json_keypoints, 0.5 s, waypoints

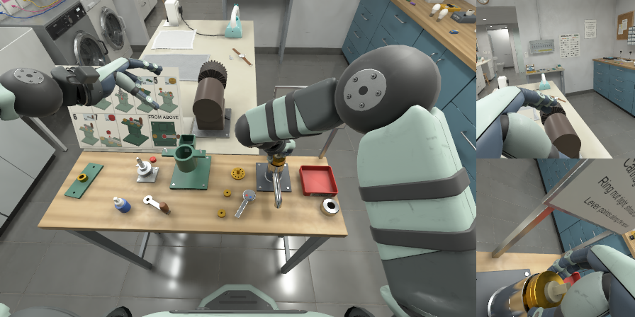R 527 -121 122, 1 2 -100, 61 -79 -1, 42, tips 13 12 104, 20 66 105, 5 68 105, -8 34 53. L 526 182 373, 24 -73 -64, -97 -10 -24, 81, tips 13 11 103, 20 -89 104, 5 -89 105, -8 -34 55. Base. Head 0 53. Camera 129 2 645, 60 0 -80, 0 -100 0
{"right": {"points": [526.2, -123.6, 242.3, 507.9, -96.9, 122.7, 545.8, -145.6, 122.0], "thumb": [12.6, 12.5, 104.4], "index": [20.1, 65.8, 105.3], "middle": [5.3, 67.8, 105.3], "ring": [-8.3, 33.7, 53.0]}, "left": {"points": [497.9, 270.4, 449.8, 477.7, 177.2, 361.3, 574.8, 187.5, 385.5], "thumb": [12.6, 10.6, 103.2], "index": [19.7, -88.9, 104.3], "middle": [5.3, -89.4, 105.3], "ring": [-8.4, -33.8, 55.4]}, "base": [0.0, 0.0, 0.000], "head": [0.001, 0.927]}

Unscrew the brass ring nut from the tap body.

{"right": {"points": [525.4, -122.8, 242.6, 501.8, -120.6, 122.6, 549.1, -121.4, 122.6], "thumb": [13.5, 33.0, 100.5], "index": [19.1, 55.9, 103.6], "middle": [5.1, 54.9, 102.4], "ring": [-8.3, 33.8, 49.9]}, "left": {"points": [498.4, 270.4, 449.8, 478.1, 177.2, 361.2, 575.2, 187.4, 385.4], "thumb": [12.6, 10.3, 103.3], "index": [19.3, -89.0, 104.3], "middle": [4.9, -89.5, 105.3], "ring": [-8.6, -33.8, 55.2]}, "base": [-0.5, -0.1, 0.000]}
